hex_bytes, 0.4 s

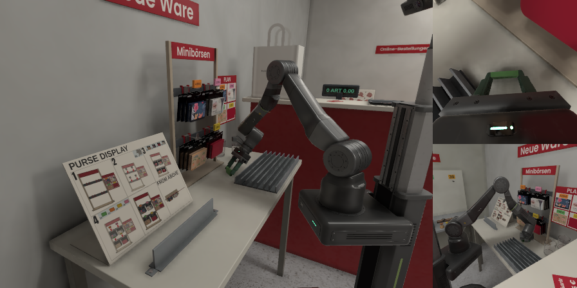R 76 508 1222, -58 78 -23, -37 0 93, 55. Base. Camera 524, 0 29 96, 100 -1 0

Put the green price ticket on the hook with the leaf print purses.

9357C572179081488C962800800800
